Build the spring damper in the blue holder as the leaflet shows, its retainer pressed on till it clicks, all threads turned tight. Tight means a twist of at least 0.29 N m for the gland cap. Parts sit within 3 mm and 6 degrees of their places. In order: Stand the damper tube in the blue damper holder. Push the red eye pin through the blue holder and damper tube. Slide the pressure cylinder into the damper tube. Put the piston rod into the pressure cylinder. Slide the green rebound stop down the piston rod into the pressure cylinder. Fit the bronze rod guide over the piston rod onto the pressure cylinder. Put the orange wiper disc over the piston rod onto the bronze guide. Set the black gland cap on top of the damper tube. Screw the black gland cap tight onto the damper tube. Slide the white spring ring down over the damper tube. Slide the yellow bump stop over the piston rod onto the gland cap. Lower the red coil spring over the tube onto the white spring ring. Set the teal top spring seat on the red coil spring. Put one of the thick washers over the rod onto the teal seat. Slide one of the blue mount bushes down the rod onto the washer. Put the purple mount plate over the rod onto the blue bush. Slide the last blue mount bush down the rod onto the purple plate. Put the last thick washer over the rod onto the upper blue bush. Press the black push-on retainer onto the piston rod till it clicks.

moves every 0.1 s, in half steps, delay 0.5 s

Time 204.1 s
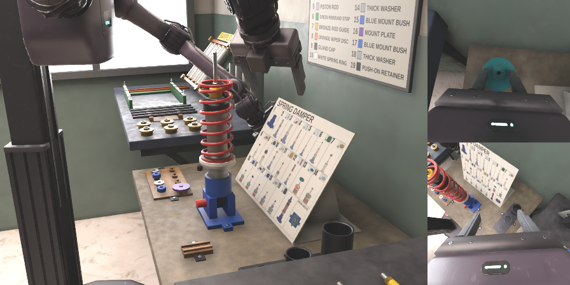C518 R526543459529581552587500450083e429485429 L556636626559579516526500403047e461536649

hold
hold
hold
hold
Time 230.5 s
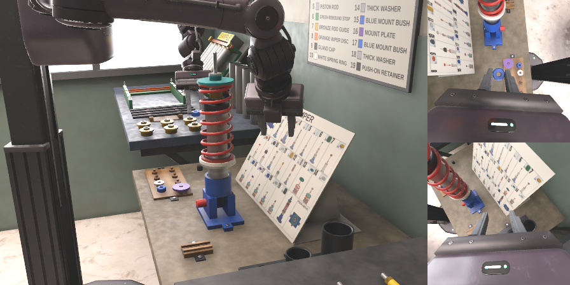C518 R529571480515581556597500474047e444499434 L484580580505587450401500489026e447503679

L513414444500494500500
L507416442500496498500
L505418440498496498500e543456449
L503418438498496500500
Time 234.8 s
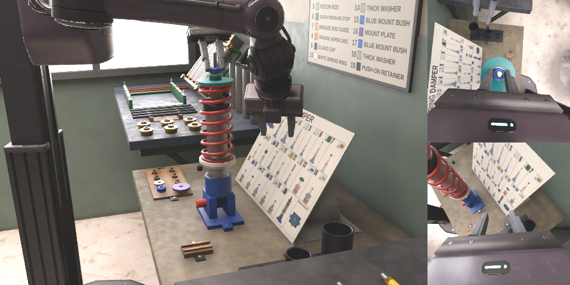C518 R529571480515581557597500474047e444498434 L496543525513587452403500474028e482485633

L489478528
L483470552500502500500
L474472573500506500500e472486565
L470502573500512500500
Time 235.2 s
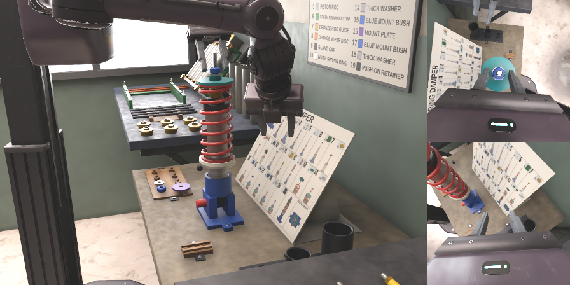C518 R529571480515581557597500474047e444498434 L496543525513587452403500474043e482485633

L469554557500518500500
L469588543500522500526
L471598537500524500500
L473598535500524500500
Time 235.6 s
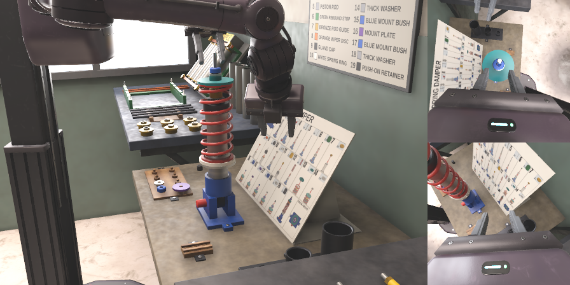C518 R529571480515581557597500474047e444499434 L493538535512587451403500476043e478482643

L471598537500522500500
L469596539500522500500
L471596539500522500500
L471598537500524500500
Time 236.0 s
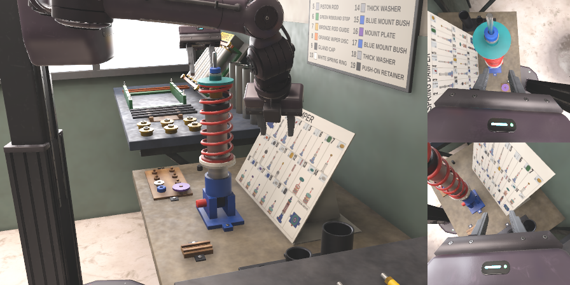C518 R529571480515581557597500474047e444499434 L487555546504587450400500492043e473492654

L471598535500524500500e488532506
L473596535500522500500
L473596537500522500500
L471598535500524500500
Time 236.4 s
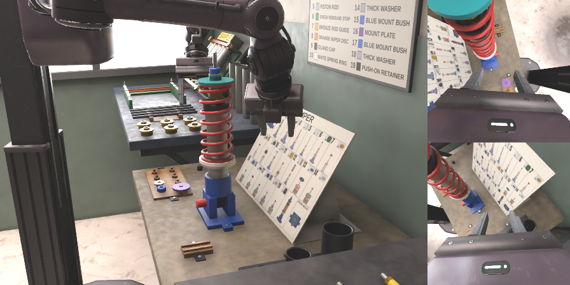C518 R529571480515581557597500474047e444499434 L481577554495587450400500509069e468503660

L471598531500524500500
L475596525500522498500
L480594518500522498500
L482580510500518500500
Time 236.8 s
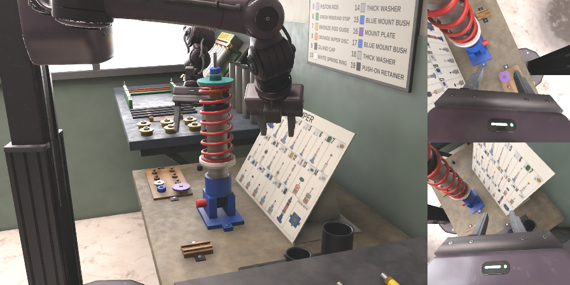C518 R529571480515581557597500474047e444498434 L475599562486587452404500527069e465510662

L488556502500512500500
L494534498500508500500
hold
L498500502
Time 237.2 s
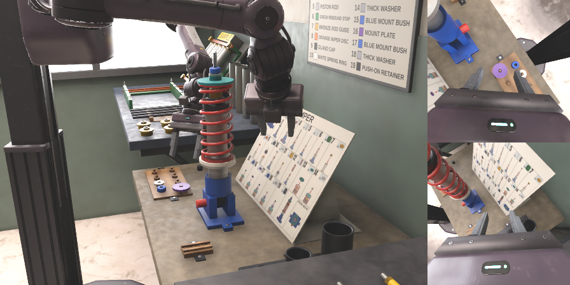C518 R529571480515581556597500474047e444498434 L470621567478587455410500544069e466519658

hold
hold
hold
hold
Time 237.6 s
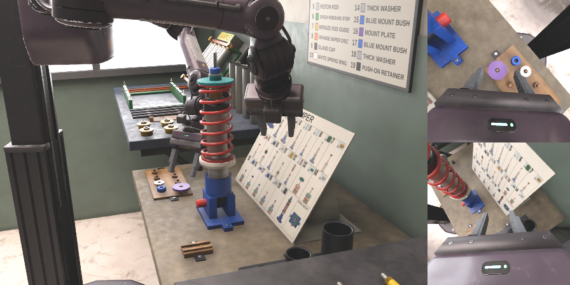C518 R529571480515581557597500474047e444498434 L468630567474586457414499550069e467523653

hold
L500500500
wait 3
L494518494
L492536486
